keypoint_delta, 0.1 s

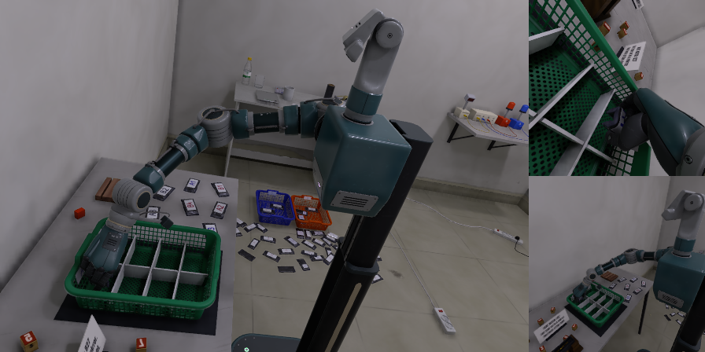R -255 734 647, -31 95 6, 4 7 -100, 21, tips 15 21 124, 15 71 126, 6 43 71, -10 41 65, -21 39 58. Base. Camera 784, 10 49 87, 98 -21 0

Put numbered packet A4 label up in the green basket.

R500518500501501494501501503t500502499i500498500m500500501r500500499l500500499 B500500500
